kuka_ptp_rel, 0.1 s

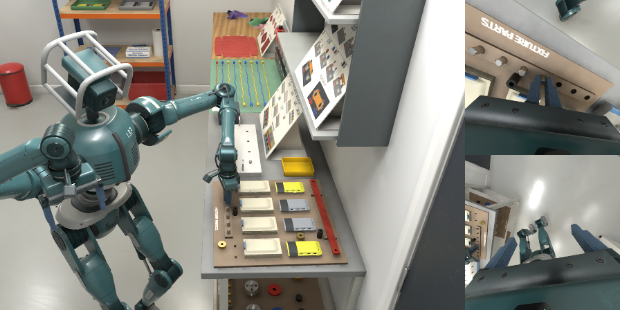R joints 150 58 -111 101 -53 114 -118, 349 -305 402, 0 1 -100, -30 -95 -1, 110. L joints 104 71 -121 125 -97 73 -73, 351 297 41, 0 0 -100, -79 61 0, 11. Torso joints 399. Base. Camera 1092 -704 1094, -48 67 -56, 81 59 1

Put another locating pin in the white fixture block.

L: PTP_REL {A1 1.21, A2 1.62, A3 0.69, A4 0.57, A5 1.00, A6 1.67, A7 -1.23}
L: GRIP(0.0)
